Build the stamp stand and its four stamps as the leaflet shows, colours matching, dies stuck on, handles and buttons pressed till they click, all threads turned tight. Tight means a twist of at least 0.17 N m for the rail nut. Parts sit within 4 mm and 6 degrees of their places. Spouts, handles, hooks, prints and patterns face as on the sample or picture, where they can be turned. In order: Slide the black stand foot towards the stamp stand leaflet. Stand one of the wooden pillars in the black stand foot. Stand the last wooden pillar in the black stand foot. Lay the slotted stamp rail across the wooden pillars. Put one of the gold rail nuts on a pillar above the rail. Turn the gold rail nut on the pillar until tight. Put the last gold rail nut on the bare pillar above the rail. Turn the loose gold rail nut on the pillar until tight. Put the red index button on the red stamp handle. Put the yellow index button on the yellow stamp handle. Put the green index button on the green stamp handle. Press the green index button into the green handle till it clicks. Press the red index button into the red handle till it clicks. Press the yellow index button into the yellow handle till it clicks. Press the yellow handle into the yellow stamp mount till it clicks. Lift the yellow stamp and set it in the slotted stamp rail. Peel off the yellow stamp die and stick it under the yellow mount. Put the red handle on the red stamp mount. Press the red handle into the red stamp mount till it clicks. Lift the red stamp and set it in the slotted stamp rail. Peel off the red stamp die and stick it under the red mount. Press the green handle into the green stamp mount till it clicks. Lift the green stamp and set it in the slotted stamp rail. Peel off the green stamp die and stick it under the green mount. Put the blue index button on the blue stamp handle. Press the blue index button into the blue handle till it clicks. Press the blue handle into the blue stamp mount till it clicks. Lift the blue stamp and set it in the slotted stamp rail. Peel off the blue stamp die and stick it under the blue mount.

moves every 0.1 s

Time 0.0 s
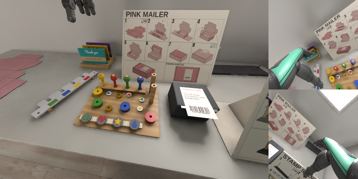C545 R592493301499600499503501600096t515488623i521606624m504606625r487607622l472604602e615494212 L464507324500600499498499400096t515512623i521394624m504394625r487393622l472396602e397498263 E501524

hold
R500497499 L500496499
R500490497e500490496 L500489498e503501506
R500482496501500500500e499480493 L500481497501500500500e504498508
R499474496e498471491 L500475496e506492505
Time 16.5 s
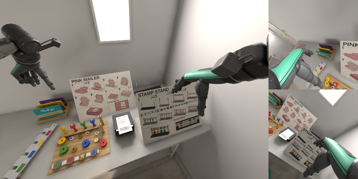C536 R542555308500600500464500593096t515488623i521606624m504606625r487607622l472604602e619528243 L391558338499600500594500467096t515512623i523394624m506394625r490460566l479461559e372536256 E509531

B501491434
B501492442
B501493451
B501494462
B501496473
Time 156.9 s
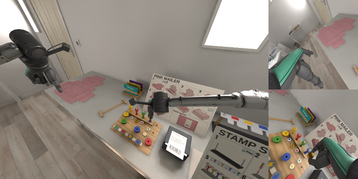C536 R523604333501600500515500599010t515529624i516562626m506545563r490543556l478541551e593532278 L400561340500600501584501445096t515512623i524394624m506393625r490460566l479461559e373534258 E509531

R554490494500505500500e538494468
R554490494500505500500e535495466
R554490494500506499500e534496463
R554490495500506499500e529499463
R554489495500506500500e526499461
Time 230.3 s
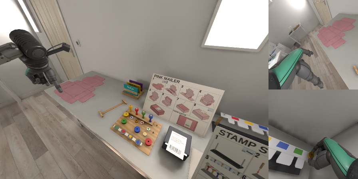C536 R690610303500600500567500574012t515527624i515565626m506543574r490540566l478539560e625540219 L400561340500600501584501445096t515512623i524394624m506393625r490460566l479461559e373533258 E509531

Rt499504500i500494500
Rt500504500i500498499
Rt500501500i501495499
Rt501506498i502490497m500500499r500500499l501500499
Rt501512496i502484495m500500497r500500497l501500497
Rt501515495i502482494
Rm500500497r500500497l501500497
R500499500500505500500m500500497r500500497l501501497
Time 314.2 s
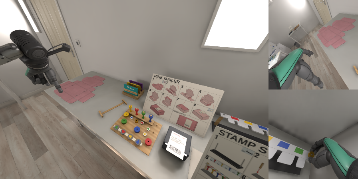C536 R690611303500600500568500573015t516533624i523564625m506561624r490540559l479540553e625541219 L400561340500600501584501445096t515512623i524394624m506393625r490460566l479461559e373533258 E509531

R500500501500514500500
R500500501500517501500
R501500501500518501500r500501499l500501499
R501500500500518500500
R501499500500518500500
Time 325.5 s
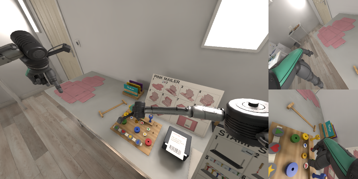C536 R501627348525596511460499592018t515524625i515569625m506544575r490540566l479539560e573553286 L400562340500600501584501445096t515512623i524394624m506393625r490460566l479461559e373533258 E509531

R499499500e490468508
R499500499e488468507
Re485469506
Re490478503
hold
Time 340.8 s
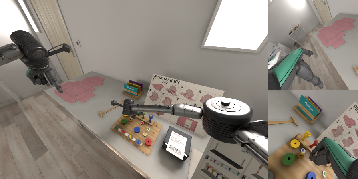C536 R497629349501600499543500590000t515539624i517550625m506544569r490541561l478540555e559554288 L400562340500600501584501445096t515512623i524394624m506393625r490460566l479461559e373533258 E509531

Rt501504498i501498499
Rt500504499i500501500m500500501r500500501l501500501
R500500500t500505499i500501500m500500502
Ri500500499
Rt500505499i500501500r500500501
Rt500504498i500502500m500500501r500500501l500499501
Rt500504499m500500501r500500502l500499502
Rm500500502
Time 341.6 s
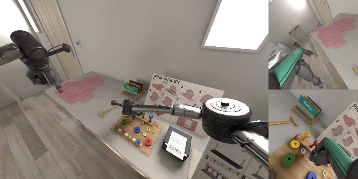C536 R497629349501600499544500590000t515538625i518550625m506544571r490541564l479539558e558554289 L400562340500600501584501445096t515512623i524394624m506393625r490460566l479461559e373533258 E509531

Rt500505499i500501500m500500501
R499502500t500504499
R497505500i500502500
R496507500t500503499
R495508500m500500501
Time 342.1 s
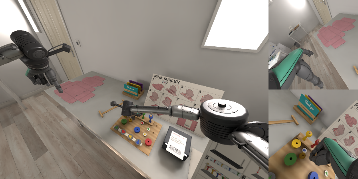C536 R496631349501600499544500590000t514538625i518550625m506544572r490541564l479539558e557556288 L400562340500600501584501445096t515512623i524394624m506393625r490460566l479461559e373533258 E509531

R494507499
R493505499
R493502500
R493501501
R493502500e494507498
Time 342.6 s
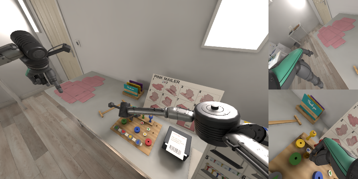C536 R493634349501600499544500590000t514538625i518550625m506544573r490541564l479539558e553557288 L400562340500600501584501445096t515512623i524394624m506393625r490460566l479461559e373533258 E509531

R494503500e495510497
R495504500m500500499e495510497
R497504501e496508498
R499503500e498506498
Rt501509497i501495498m500500499r500500499l500500499
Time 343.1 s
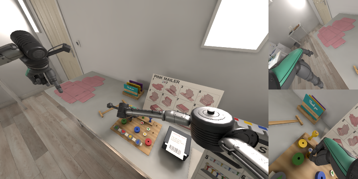C536 R491635350501600499544500590000t514538625i518549625m506544572r490541564l479539558e551562287 L400562340500600501584501445096t515512623i524394624m506393625r490460566l479461559e373534258 E509531

Rt501507498i500498499m500500497r500500497l500501498
Rt501512496i501493497m500500497l501500497
Ri501493497m500500497r500500497l501501498
Rm500500497r500500497l501501498
Rt502513497m500500497l500500498
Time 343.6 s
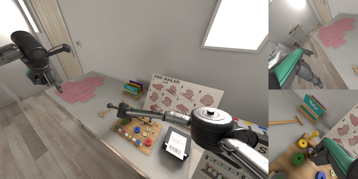C536 R491635350501600499544500590000t514538624i518547624m506544567r490541560l479540554e551562287 L400562340500600501584501445096t515512623i524394624m506393625r490460566l479461559e373533258 E509531

Rm500500497r499500497l500500498
Ri500493497m500500497l500500498
R500502497t501505499i498503501m500500501r500501501l500500501
R501502493m500500505r500500504l500500503e505505499
R502502490m500500507r500500505l500499505e508508497
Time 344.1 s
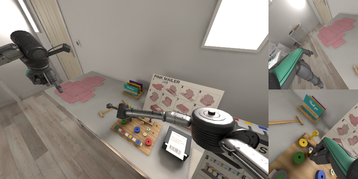C536 R491635348501600500544500590000t513540625i517551626m506544569r490541561l478540555e552562287 L400562340500600501584501445096t515512623i524394624m506393625r490460566l479461559e373533258 E509531

R503503488t502511497i501492497m500500504l501499503e509509497
R503503486m500500499r500500499l501500499e508507497
R503503486t502510497m500500497r500500497
R502502487i502490497m500500497l500500498
R502501488m500500497r500500498l500500498
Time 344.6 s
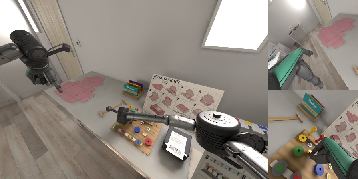C536 R491634342501600500544500590000t513543624i517553626m506544568r490541560l479540555e556565285 L400561340500600501584501445096t515512623i524394624m506393625r490460566l479461559e373533258 E509531

R502496491t502505498i501493498m500500499r500500499l500500499
R501491495499498500500t502494500i499505500m500500503r500500502l501500502
R500488499500496500500t501483500i498517500m500500506r500498503l501498503
R500490500500493500500t501482500i498519500m500500506r500500506l500499505
R500492500500492500500r500501504l500500503
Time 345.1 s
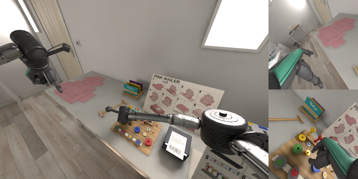C536 R492630340501600499537500593014t514526625i515567626m506543573r490540564l479538558e559563286 L400561340500600501584501445096t515512623i524394624m506393625r490460566l479461559e373533258 E509531

R500492500500491500500r500501503l500501502
R500494500500493500500
R500496500500495500500
R500497500500497500500
hold
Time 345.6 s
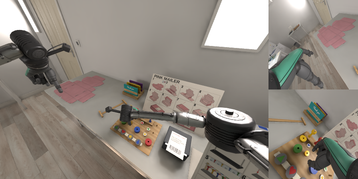C536 R492628341501600499528500596020t515522625i515571626m506544574r490540566l479539559e563561286 L400561340500600501584501445096t515512623i524394624m506393625r490460566l479461559e373533258 E509531

hold
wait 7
R500500499e499490503
Re497479507
Re494471509
R499500499e492470508
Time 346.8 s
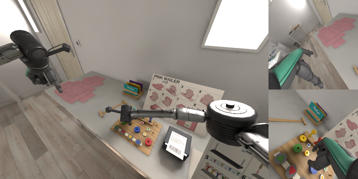C536 R492628340501600499528500596020t515522625i515571626m506544574r490540566l479539559e561554288 L400561340500600501584501445096t515512623i524394624m506393625r490460566l479461559e373533258 E509531

R499500499499500500500e491469506
Re489472505
hold
hold
hold
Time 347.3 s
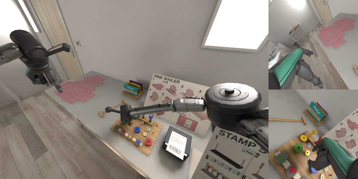C536 R492628340501600499528501596020t515522625i515571626m506544574r490540566l479539559e558544290 L400561340500600501584501445096t515512623i524394624m506393625r490460566l479461559e373533258 E509531

R500499501500502500500
R500497502500505500500
R499495503500509500500
R499494505500513500500
R499493506500516500500
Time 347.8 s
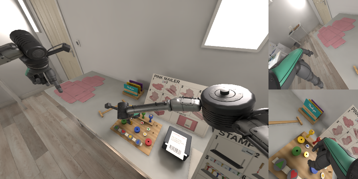C536 R491626342501600499543501591020t515522625i515571626m506544574r490540566l479539559e555545290 L400561340500600501584501445096t515512623i524394624m506393625r490460566l479461559e373533258 E509531

R499493506501517499500e486511499
R499498505501514499500e488515498
R499504504500510500500e491515497
R500508503500506500500e494513497
R500510501e497512497
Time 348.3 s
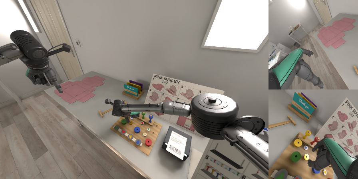C536 R491627344501600499559500581020t515522625i515571626m506544574r490540566l479539559e549551289 L400562340500600501584501445096t515512623i524394624m506393625r490460566l479461559e373533258 E509531

R500507500e500508498
hold
hold
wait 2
R501505500
R501511500e500511497
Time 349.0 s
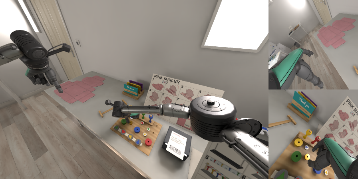C536 R491629344501600499559500581020t515522625i515571626m506544574r490540566l479539559e549554289 L400562340500600501584501445096t515512623i524394624m506393625r490460566l479461559e373533258 E509531

R500516499501500500500e500519495
R500517500e500520494
R501515500e499517495
R500511500e499512496
R500506500e500507497
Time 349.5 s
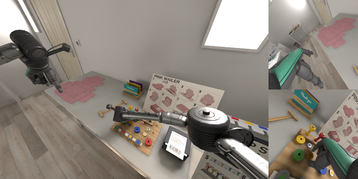C536 R491637344502600500559499581020t515522625i515571626m506544574r490540566l479539559e548562286 L400561340500600501584501445096t515512623i524394624m506393625r490460566l479461559e373533258 E509531

hold
hold
hold
Rt500506500i500493500
hold
Rt501506500i501492500
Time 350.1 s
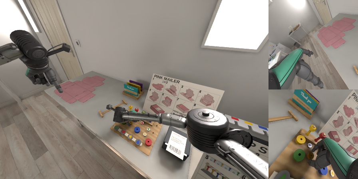C536 R491637344502600501559499581015t515526625i514569626m507543574r490540566l479539559e548563286 L400561340500600501584501445096t515512623i524394624m506393625r490460566l479461559e373533258 E509531

Rt500505500i501490499
Rt500505500i501490499
Rt500505500i501490499
Rt500503499i501492498
Rt501507497i502488496m500500498r500500498l500500498
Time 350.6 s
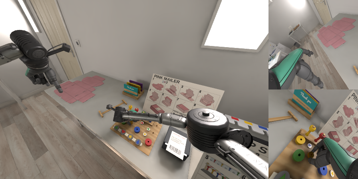C536 R491637345502600501559498581009t515530625i515564627m507543574r490540566l479539559e548563286 L400561340500600501584501445096t515512623i524394624m506393625r490460566l479461559e373533258 E509531

Rt501512496i502485495m500500497r500500497
Rm500500497l501500497
Ri502486496m500500497r500500497
Rm500500497r500500497l501501497
Rm500500497
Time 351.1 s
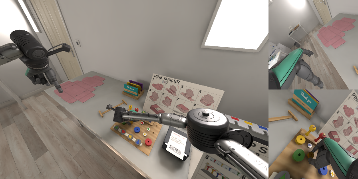C536 R491637344502600501559498581008t515530624i515563626m507544569r491540562l479539556e548563286 L400561340500600501584501445096t515512623i524394624m506393625r490460566l479461559e373533258 E509531

Rm500500497r500500497l500500498
Rm500500497l500500498
R499498499m500500497r499501497l500500498
R499491499e504503499
R500478500t502512497i502487496m500500497l500501499e508504499
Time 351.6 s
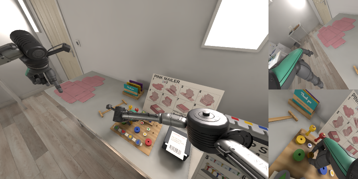C536 R491636344501600500559499581009t515530624i515563626m507544565r490541558l479540552e549563286 L400561340500600501584501445096t515512623i524394624m506393625r490460566l479461559e373533258 E509531

R501465500e510500500
R503458500m500501498r500501499l500501499
R506457499e514482505
R513462497500499500500e519479506
R521467496t501512497r500501499l500501499
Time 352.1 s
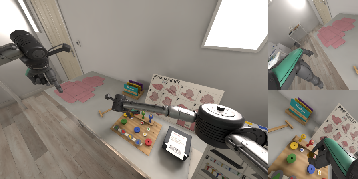C536 R494616344501600500559499581009t515530624i515563626m507545562r490542557l478541551e556558288 L400562340500600501584501445096t515512623i524394624m506393625r490460566l479461559e373533258 E509531

R533474494500499500500
R544481492500498500500
R551486491500498500500e552491488
R554488490500498500500e552490484
R555489489500498499500e552490479
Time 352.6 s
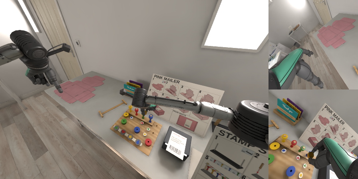C536 R516606340501600501556499583009t515530624i515563626m507545562r490542556l478542551e580553283 L400562340500600501583500445096t515512623i524394624m506393625r490460566l479461559e373533258 E509531

R555490489499498499500e551491474
R555489489499498500500e548490470
R555489489499498500500e545492466
R555489489500498499500e542495462
R555489490500498499500
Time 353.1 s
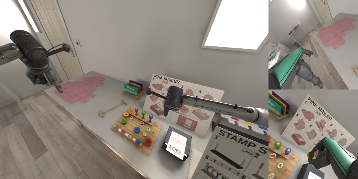C536 R545601334501600501553499585009t515530624i515563626m507545562r490542556l478542551e605549267 L400562340500600501584500445096t515512623i524394624m506393625r490460566l479461559e373533258 E509531

R555490490500498500500
R555489490500498500500
R555489489500498500500
R555489490500497499500
R555491491499497499500
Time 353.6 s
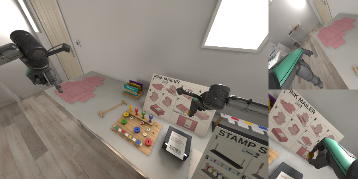C536 R574596328501600501549499587009t515530624i515563626m507545562r490542556l478542551e620544243 L400562340500600501584500445096t515512623i524394624m506393625r490460566l479461559e373533258 E509531

R556493492499497500500
R556495493500496500500
R556496494501495500500
R557497496500495499500
R556498498500494499500
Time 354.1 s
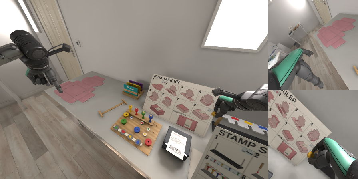C536 R603593325501600500542500591009t515530624i515563626m507545562r490542556l478542551e625540223 L400562340500600501584501445096t515512623i524394624m506393625r490460566l479461559e373533258 E509531

R553500503500492500500
R549501509501490500500
R542500518501487499500
R536501527502484499500
R528505529502485499500e498504524
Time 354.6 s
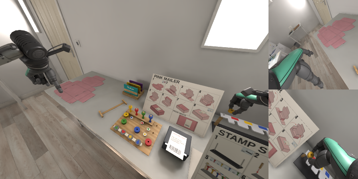C536 R627594332501600501523499597009t515530624i515563626m507545562r490542556l478542551e625540223 L400561340500600501584501445096t515512623i524394624m506393625r490460566l479461559e373533258 E509531

R519512523501489499500e498501523
R510514514501493499500e498501516
R504514505e499504506
R501509500
hold
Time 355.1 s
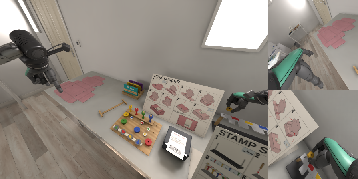C536 R633600338501600503511497599009t515530624i515563626m507545562r490542556l478542551e624541229 L400561340500600501584501445096t515512623i524394624m506393625r490460566l479461559e373533258 E509532

hold
R499500500
hold
hold
hold
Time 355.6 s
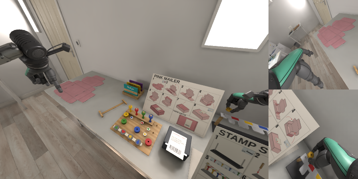C536 R633600338501600503511497599009t515530624i515563626m507545562r490542556l478542551e624541229 L400561340500600501584501445096t515512623i524394624m506393625r490460566l479461559e373533258 E509531

R500506500500499502500
R501512501500499503500
R501514501500500503500
R501511501
R501506500500500501500
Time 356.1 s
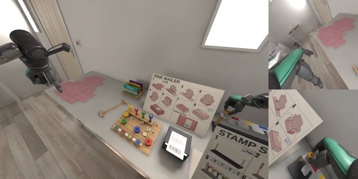C536 R633605338497600502511498599009t515530624i515563626m507545562r490542556l478542551e623543230 L400561340500600501584501445096t515512623i524394624m506393625r490460566l479461559e373533258 E509531

R501501500
hold
hold
hold
R500502500500500501500t501517495i503484495r500501500
R500504500500500502500
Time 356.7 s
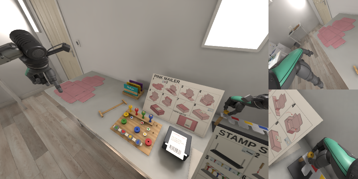C536 R633606339496600503511498599009t515530624i516563626m507545562r490543556l478542551e624543231 L400561340500600501584501445096t515512623i524394624m506393625r490460566l479461559e373533258 E509531

R501505500
R502505501i502483494
hold
hold
hold
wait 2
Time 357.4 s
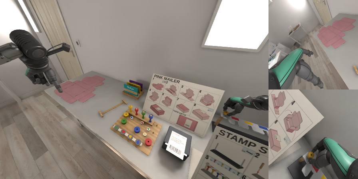C536 R634608339495600503511498599009t515530624i515562626m507545562r490543556l478542551e623544231 L400561340500600501584501445096t515512623i524394624m506393625r490460566l479461559e373533258 E509531

R500502500
R500504499
R499503499
hold
hold
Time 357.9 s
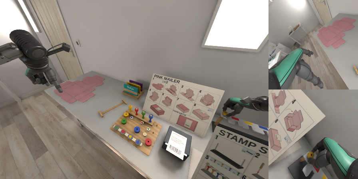C536 R634609339495600503511498599009t515530624i515562626m507545562r490543556l478542551e623544231 L400561340500600501584501445096t515512623i524394624m506393625r490460566l479461559e373533258 E509531

R500501500
R500502500
hold
hold
hold
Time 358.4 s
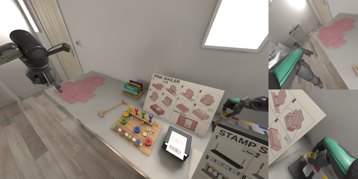C536 R634610339495600503511498599009t515530624i515563626m507545562r490543556l478542551e623544232 L400561340500600501584501445096t515512623i524394624m506393625r490460566l479461559e373533258 E509531

R501501499
hold
R500501499
hold
hold
R501501499
R501502499
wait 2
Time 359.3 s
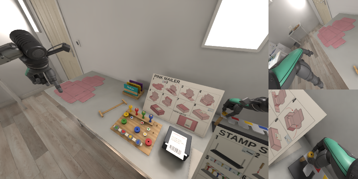C536 R634610339495600503511498599008t515530624i515563626m507545562r490543556l478542551e623544232 L400561340500600501584501445096t515512623i524394624m506393625r490460566l479461559e373533258 E509531

hold
R500502499500508500500
R500502499500516501500
R500502499500520501500
R500502499500521500500
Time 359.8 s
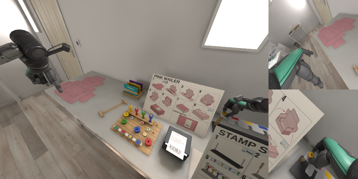C536 R634610339495600504532498595008t515531624i515563626m507545562r490543556l478542551e624544231 L400561340500600501584501445096t515512623i524394624m506393625r490460566l479461559e373533258 E509531

R500502500500521500500
R500502500500520500500
R500502500499520500500
R500502500499520500500
R500502500500521500500
